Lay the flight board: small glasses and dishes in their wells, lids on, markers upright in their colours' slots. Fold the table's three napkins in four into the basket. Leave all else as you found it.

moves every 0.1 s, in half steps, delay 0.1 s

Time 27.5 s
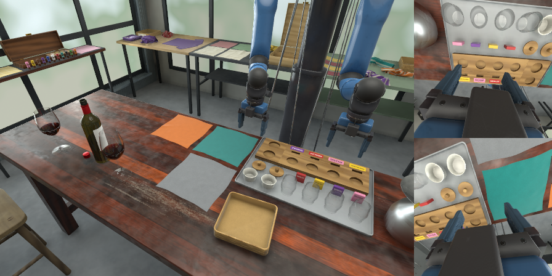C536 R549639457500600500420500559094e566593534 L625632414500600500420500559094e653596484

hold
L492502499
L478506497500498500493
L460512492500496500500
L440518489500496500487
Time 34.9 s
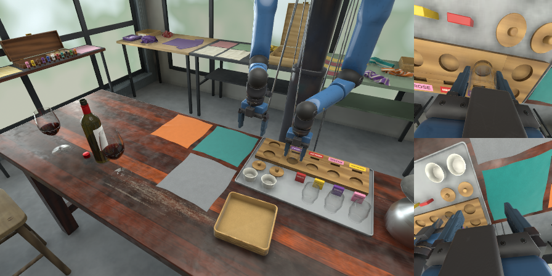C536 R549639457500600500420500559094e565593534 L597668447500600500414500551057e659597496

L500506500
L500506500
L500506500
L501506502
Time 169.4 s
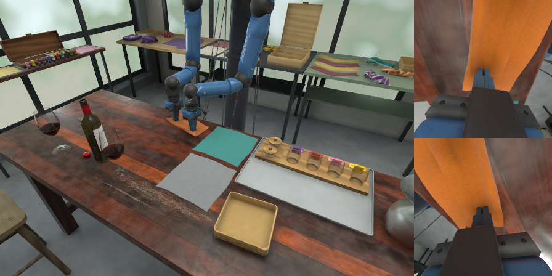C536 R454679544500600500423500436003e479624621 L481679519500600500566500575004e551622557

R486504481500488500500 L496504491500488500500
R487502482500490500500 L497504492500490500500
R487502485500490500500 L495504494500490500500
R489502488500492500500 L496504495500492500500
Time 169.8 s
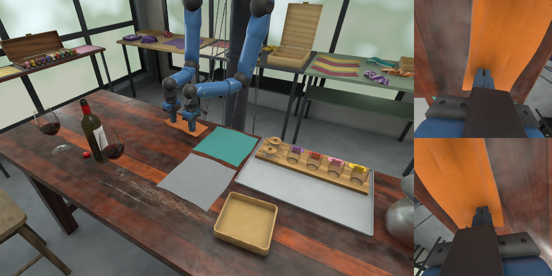C536 R451679540500600500429500429003e477623616 L481679517500600500559500581004e550622556

R493502490498496501500 L499504496500494500500
R496502495498498501500 L499502496
R499502498500498500500
hold
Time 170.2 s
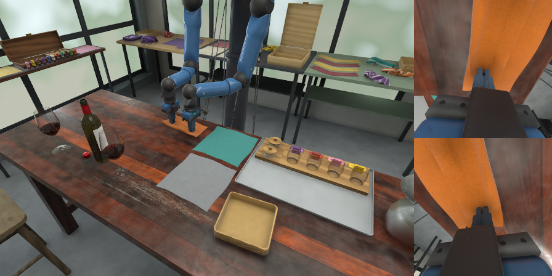C536 R450679539499600500432499427003e476623615 L480679516500600500556500583004e550622556

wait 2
R501502502500500500507 L500502500500500500506
R502504503 L502502503
R505504504500500500513 L504502505500500500512
R508502507 L505502506
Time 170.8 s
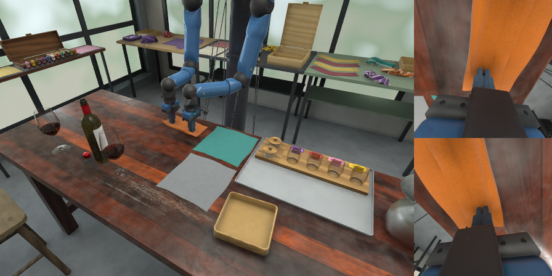C536 R450679539499600500432499427003e476623615 L480679517500600500556500583007e550622556

R506504508500500500514 L505502506500500500507
R506504508 L505504506
R506502508502500499507 L505502506500498500507
R505502506 L505502506
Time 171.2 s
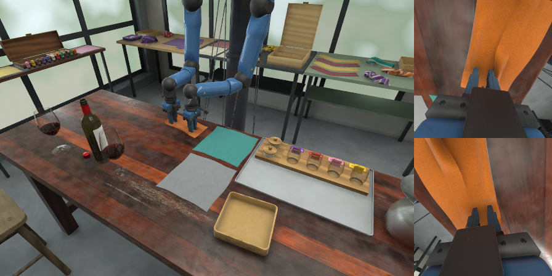C536 R451679540499600499432499427027e477623616 L481679518500600500556500583026e551622557

R506504505500500500506 L504502505500500500506
R508504507 L505502506
R506502508500500500507 L505502506500500500507
R506504508 L505502506
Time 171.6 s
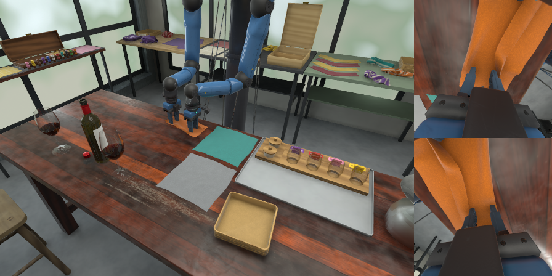C536 R452679541499600499432499427039e477623617 L482679519500600500556500583038e552623558

R505504506500500500506 L505502506500500500507
R505502506 L505502506
R505502506 L504502505
hold
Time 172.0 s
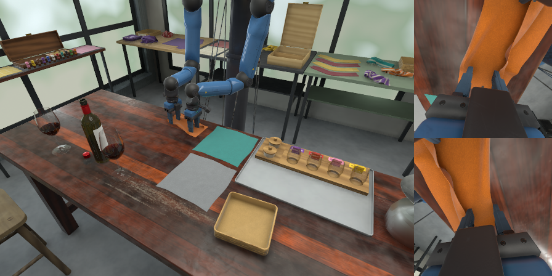C536 R453679542500600499432499427045e478623618 L483679520499600500556500583045e553623559

hold
hold
R501492502
R501484502502500499490
R505482504
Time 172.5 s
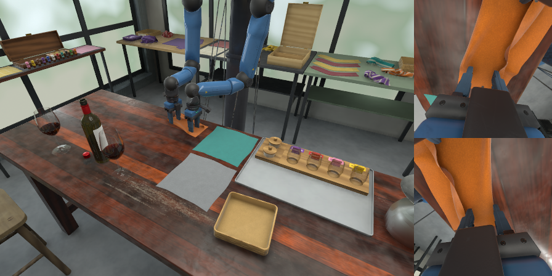C536 R454679543500600500432499427046e478624619 L483679521499600500556500583045e554623559

R508484507503500498471
R511492512505500496500
R512498513506500495463
R511504512506500495500
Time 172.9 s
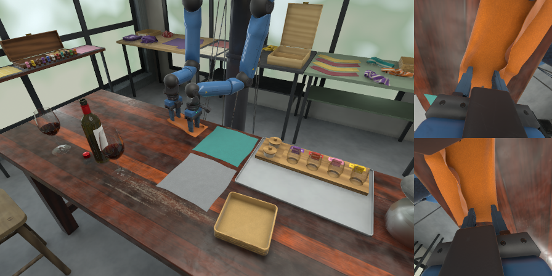C536 R455675544501600502432502427029e478624619 L483679521499600500556500583045e554623559

R509508508504500495500
R506512505
R502514503
hold
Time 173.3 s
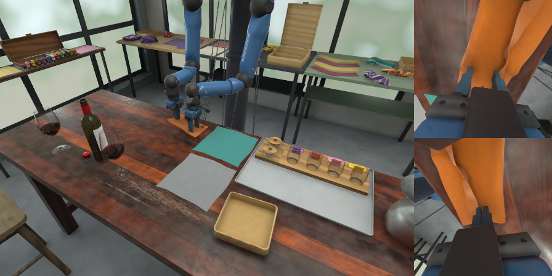C536 R457677546505600505432507427004e478624619 L483679521499600500556500583045e554623559

R500502500
hold
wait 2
R498496497
R494492495
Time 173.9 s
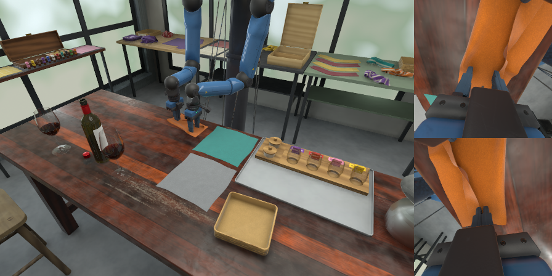C536 R457678546505600505432507427004e478624620 L483679521499600500556500583045e554623559

R492494493
R494500492
R496506495
R498508497
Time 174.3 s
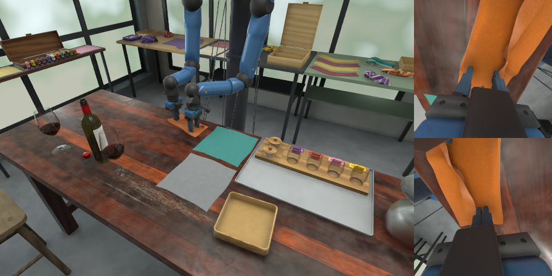C536 R456678545505600505432507427004e478623618 L483679521499600500556500583045e554623559

R499506498
R500502500
hold
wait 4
R500502500
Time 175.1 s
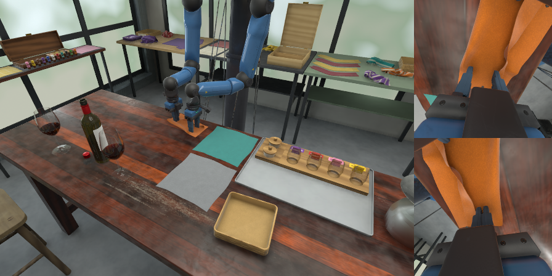C536 R456679545505600505432507427004e477623618 L483679521499600500556500583045e554623559

hold
hold
R495500496
R491500492
R490502490
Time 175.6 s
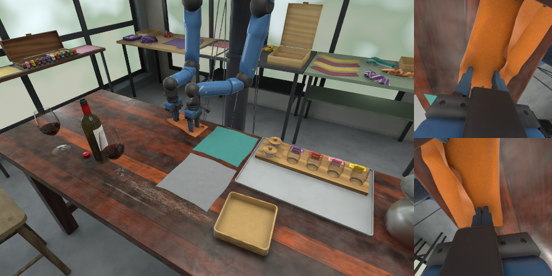C536 R455679544505600505432507427004e477623617 L483679521499600500556500583045e554623559

R490502490
R489502488
R489502488
R490502490
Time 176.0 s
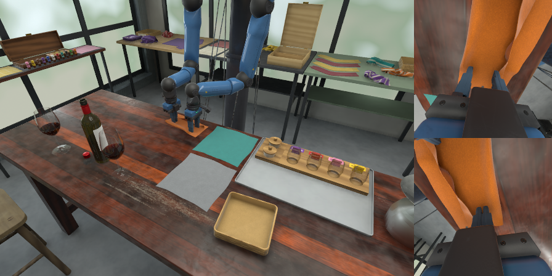C536 R453679542505600505432507427004e476623615 L483679521499600500556500583045e554623559

R491502492500500500506
R496502495
R503502500500500500512
R505502504500500503500
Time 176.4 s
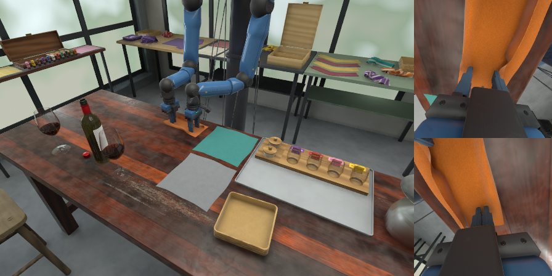C536 R451679540505600505432507427009e475622613 L483679521499600500556500583045e554623559

R504502505498500504506
R505502506497500502500
R505502506498500501506
R506502505498500501500
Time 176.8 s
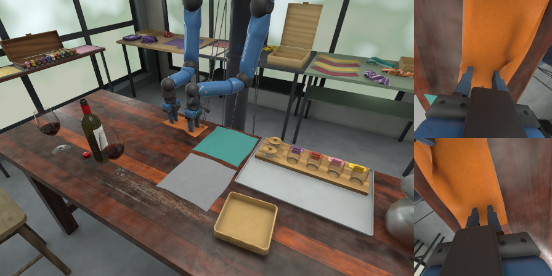C536 R452679541503600503432504427022e476623615 L483679521499600500556500583045e554623559

R505504504498500501506
R505502506
R505502506500500500506
R505504506
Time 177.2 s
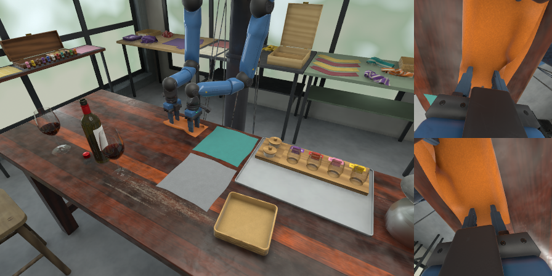C536 R453679542502600502432503427034e477623617 L483679521499600500556500583045e554623559

R505504506500500500506
R505504506
R506502505500500500500
hold
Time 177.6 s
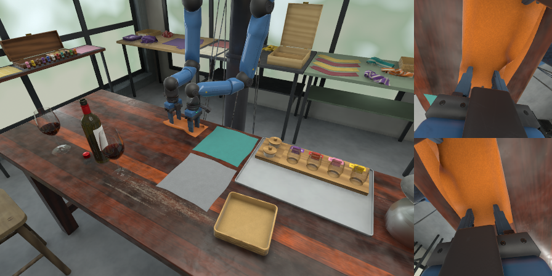C536 R454679543501600501432502427046e478623618 L483679521499600500556500583045e554623559

R501502502
hold
hold
L500502500502500499500
L500502500503500498500
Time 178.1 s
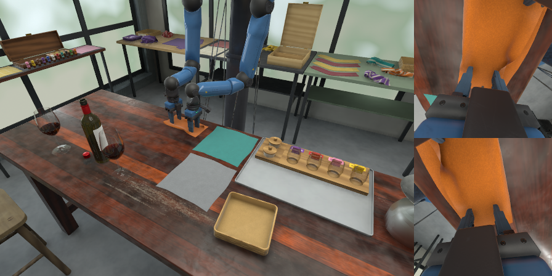C536 R455679544501600501432501427046e478624619 L483679521499600500556500583045e554623559

L500502500505500496500
L500502500506500495500
L501502502505500496506
L504502502
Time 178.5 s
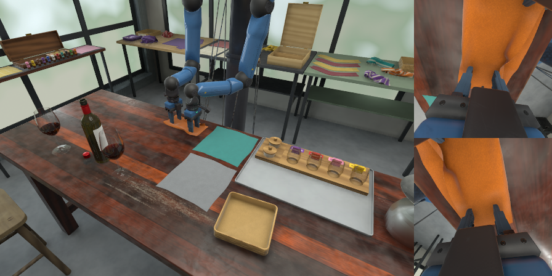C536 R455679544501600501432501427046e478624619 L483679521501600503556497583046e552622558

L504504505499500498512
L505502506
L505502506500500500506
L505502506
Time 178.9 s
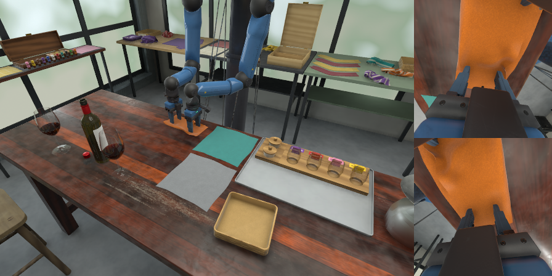C536 R455679544501600501432501427046e478624619 L484679522502600503556497583058e553623558

L504502505500500500506
L505502506
L505504506500500500506
L505502506
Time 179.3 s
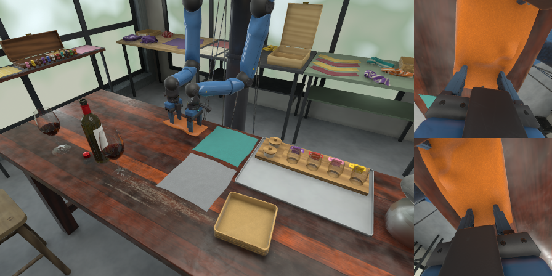C536 R455679544501600501432501427046e478624619 L484679523501600502556497583070e554623559

L504502505500500500500
hold
hold
hold
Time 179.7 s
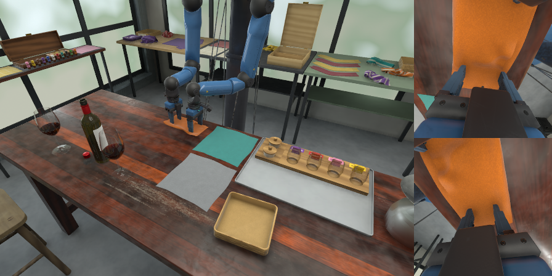C536 R455679544501600501432501427046e478624619 L485679524501600502556498583076e555623560

R500498500 L500490500
R500492500 L500476500
R500486500 L497464500
R500480500 L497462502500500500497
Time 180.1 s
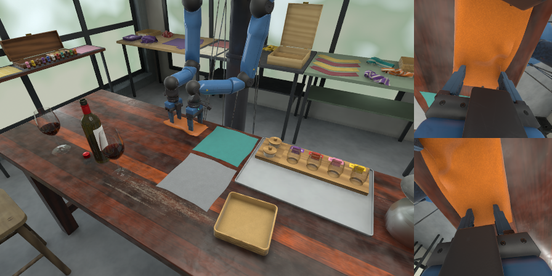C536 R455678544501600502432502427046e478624619 L485676524501600502556498583076e555623560

R500476500 L494470505500494500497
R501476502 L492482503500486500500
R500476500 L492490503500478500500
R497478500 L492492503500470500495
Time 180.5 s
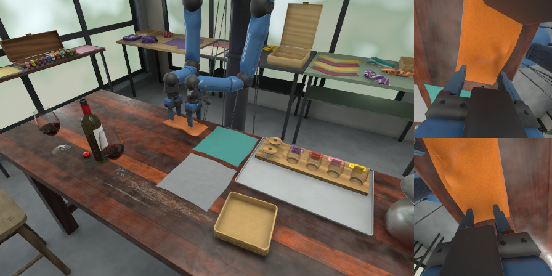C536 R455673544501600501432502427046e478624619 L484670524501600502549498587073e554623559

R492478499 L491494504500468500500
R488480501 L491494504500470500497
R481480501500498500500 L492496506499470498500
R474482502500496500497 L490496507499468498497
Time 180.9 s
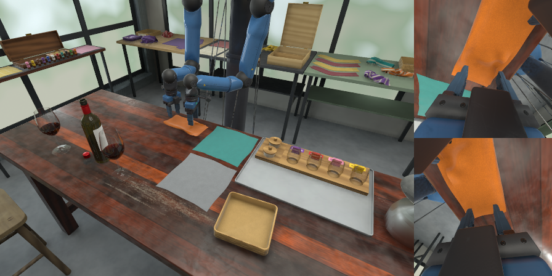C536 R453668544501600501432502426046e477623618 L482669525501600502527498596066e553623559

R467484502500494500500 L489496506500468500500
R462486503500494500500 L489498506500468500500
R460486502500494503500 L489498506500468500500
R455486503500494503500 L489496506500470500495
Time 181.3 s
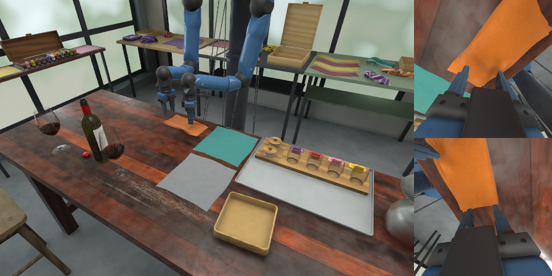C536 R445665544501600501435502424043e475623616 L479668527501600502503498600063e551622559

R455486503500494500500 L488496507500470500500
R457486502500494500500 L488496507498468501497
R457484502498494501500 L489496506498468501500
R455484503498496501496 L490498507500470500497
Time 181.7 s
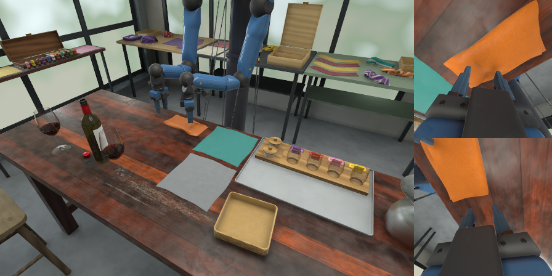C536 R435662545501600501439501421043e472622613 L477667528500600501479499598055e549622558

R455484503500496500500 L490498507500470500500
R457484502501494502500 L489496506500468500497
R458486504500494503500 L489496506500468500500
R457486502498494501500 L489498506500470500497
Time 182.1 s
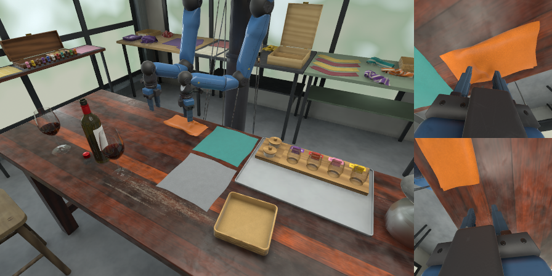C536 R425658545500600500442500418039e468621610 L474667529500600501456499590049e548622558

R461486501500494500500 L489498506500470500500
R465488503500496500497 L489496506500468500497
R472490503500496500500 L490496507500468500500
R477490502 L490496507500470500497
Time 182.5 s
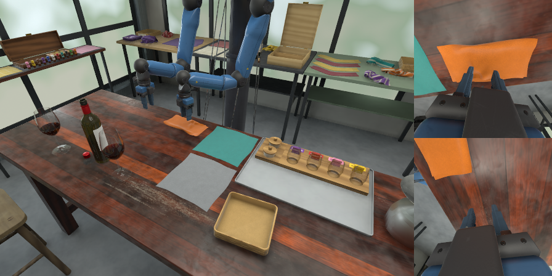C536 R417656546500600500446500416038e464619607 L472666530500600501435499576043e546621558

R481494501500498503500 L489496506498470501500
R488496501 L489498506498472501500
R494498499 L494498505500482500500
hold
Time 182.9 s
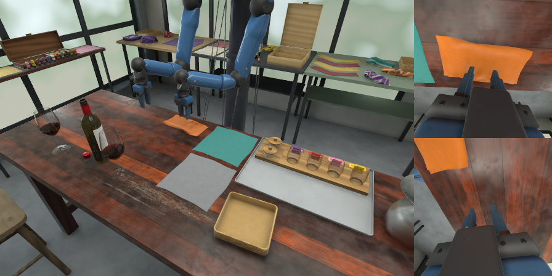C536 R413654546499600500447499415036e462619606 L470666532500600500420500561040e544621558

hold
hold
R501498502 L501512502500500500500
L501524502500498500500
L501534502500496500500
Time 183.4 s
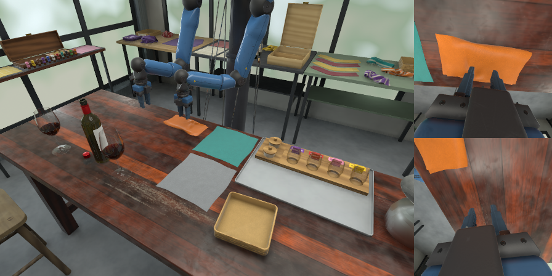C536 R413654546499600500447499415036e462619606 L470667532500600500420500560040e544621558

L503538500500496500500
L503534500
L500526500500498500500
L500520500
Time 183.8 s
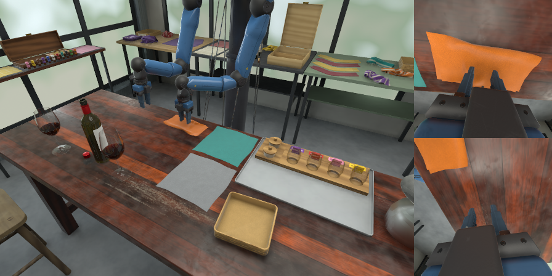C536 R413654546499600500447499415036e462619606 L470674532500600500418500558040e545621559

L500516500
L500510500
hold
hold
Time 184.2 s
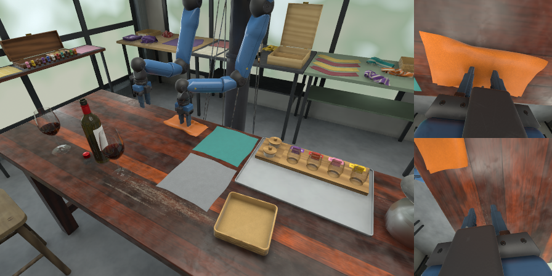C536 R413654546499600500447499415036e462619606 L470678532500600500418500557040e545621559

hold
L501502502
L501506502
L500506500
L500504500
L500504500
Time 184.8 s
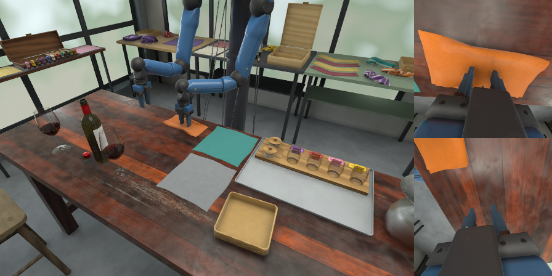C536 R413654546499600500447499415036e462619606 L470679532500600500418500557040e545621559

L500504500500500500492
hold
hold
hold
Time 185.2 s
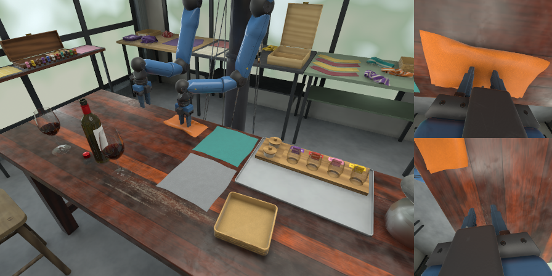C536 R413654546499600500447499415036e462619606 L470679532500600500418500557040e545621559

L500506500
hold
L500504500500500500491
hold
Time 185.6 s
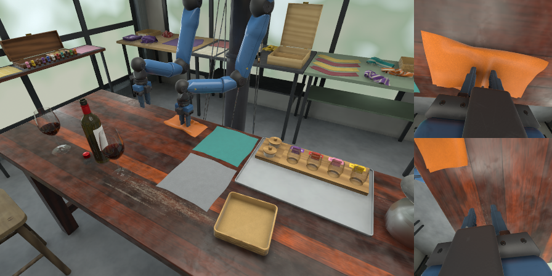C536 R413654546499600500447499415036e462619606 L470679532500600500418500557032e545621558

hold
hold
L500506500500500500492
hold
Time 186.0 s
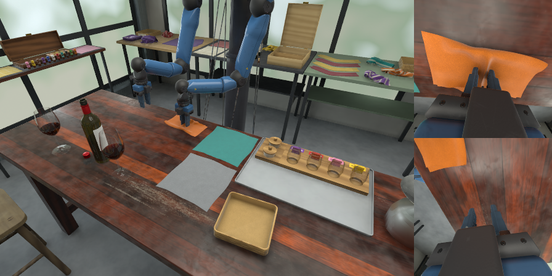C536 R413654546499600500447499415036e462619606 L470679532500600500418500557018e545621559

L503504500
hold
L500506500500500500493
hold
hold
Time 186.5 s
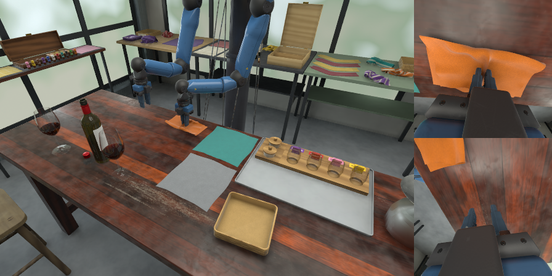C536 R413654546499600500447499415036e462619606 L470679532500600500418500557009e545621559

hold
L503504500500500500495
L503504500500500500495
hold
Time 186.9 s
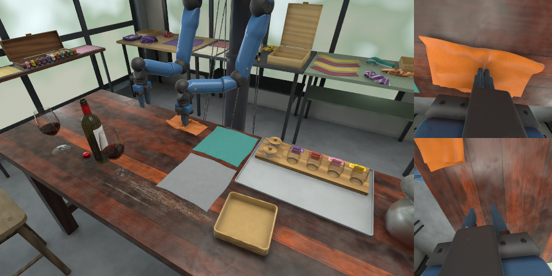C536 R413654546499600500447499415036e462619606 L470679532500600500418500557002e545621559

hold
L503506500
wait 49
L500494500
L502488499
L500484500
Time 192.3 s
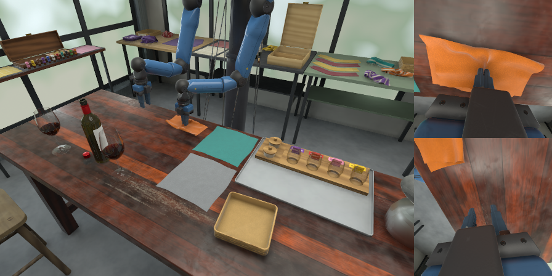C536 R413654546499600500447499415036e462619606 L470678532500600500418500557002e545621559

L501480502
L501478502
L500478500
L500478500
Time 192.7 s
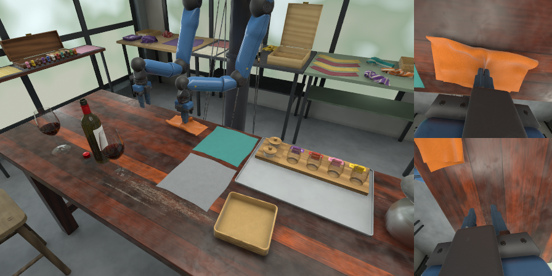C536 R413654546499600500447499415036e462619606 L470674532500600500418500557002e545621559

L500478500
L500478500
L500480500
L500488500
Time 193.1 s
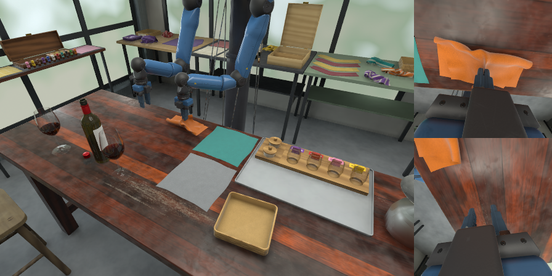C536 R413654546499600500447499415036e462619606 L470669532500600500418500557002e545621558

hold
hold
hold
L500508500
L500516500
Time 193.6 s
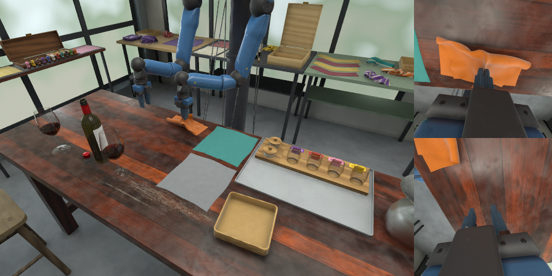C536 R413654546499600500447499415036e462619606 L470669532500600500418500557002e545621558

L500520500
L501518502500500500532
L501510502
hold
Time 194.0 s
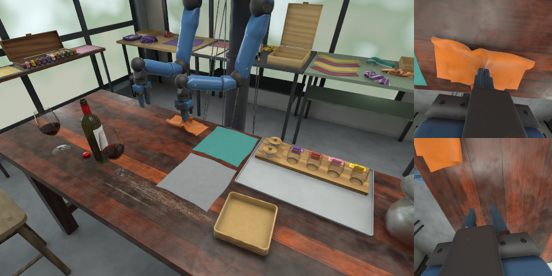C536 R413654546499600500447499415036e462619606 L470673532500600500418500557002e545621559

hold
hold
hold
hold
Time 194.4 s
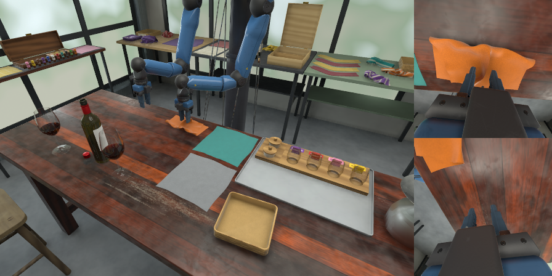C536 R413654546499600500447499415036e462619606 L470673532500600500418500557034e545621559

hold
R513502501 L500490500
R531508502 L500480500
R551512505 L500472500
R568516507 L504468499500500500496
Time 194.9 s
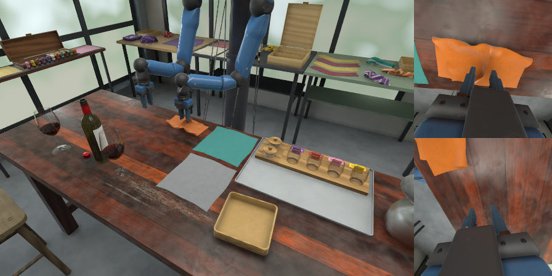C536 R418656546499600500447499415036e464619607 L470670532500600500418500557034e545621559

R580520508 L512468496
R585520507 L522476493500500500491
R581520505 L534490492
R571518505500500497496 L542502489500500500494
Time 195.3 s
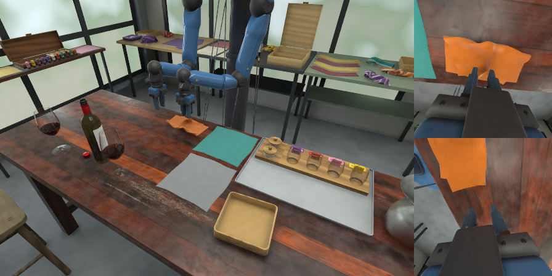C536 R435660548499600500447499415036e472622615 L473664531499600500418500557025e546621559

R558516504500502497500 L543506488
R548514504500504500491 L542506489502500499494
R544512502500504500500 L542506489
R542512504499506498493 L539506489499500498497
